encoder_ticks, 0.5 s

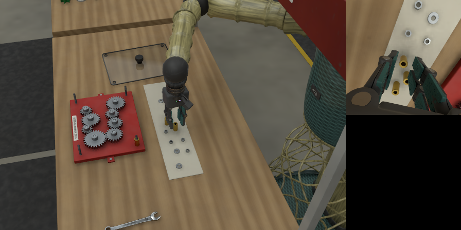R joints 84 43 95 113 87 93 -26, 668 -105 57, 0 1 -100, 99 12 0, 32. Torso joints 620. Base. Camera 904 879 1090, -16 -69 -71, -98 22 0
3001,2532,3133,3339,3033,3101,1748,32,620,0,0,2048

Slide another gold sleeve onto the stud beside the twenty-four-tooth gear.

2990,2531,3119,3338,3018,3085,1748,32,620,0,0,2048
